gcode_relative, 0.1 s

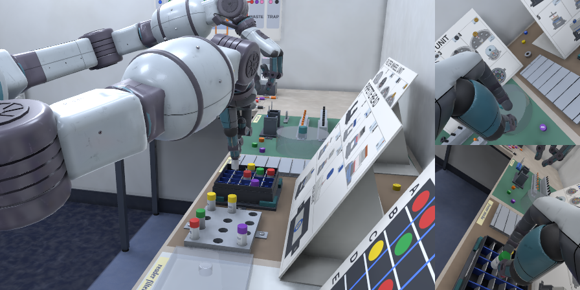R 718 334 111, 1 6 -100, 4 100 6, 2, tips 21 43 153, 24 75 154, 9 55 79. L 723 674 201, -1 0 -100, -97 25 1, 1, tips 21 -42 153, 24 -73 155, 9 -55 93. Camera 906 -564 407, -24 92 -30, 97 25 0

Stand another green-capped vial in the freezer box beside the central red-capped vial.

T1 G91 G1 X0.7 Y0.2 Z-2.5 A0.0 B0.0 C0.0 S0.0
T2 G91 G1 X0.0 Y0.0 Z0.0 A0.0 B0.0 C0.0 S0.7
